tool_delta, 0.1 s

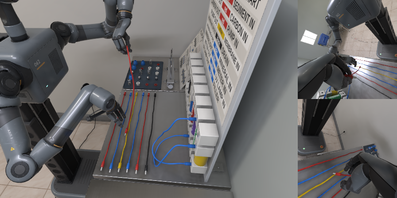R -163 669 584, 39 92 -11, -34 25 90, 29, tips 17 24 124, 26 69 124, 6 70 125, -15 70 121. L -119 408 812, 35 93 -11, 61 -14 78, 4, tips 16 -38 123, 25 -58 125, 6 -59 125, -13 -50 120. Base. Camera 791, -2 67 74, 100 3 0

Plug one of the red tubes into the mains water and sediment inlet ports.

R505525501497494472499t500501500i500499500m500500500r500500500 L500500500500500500496t504482493i499512496m500507496r500499501 B500500500
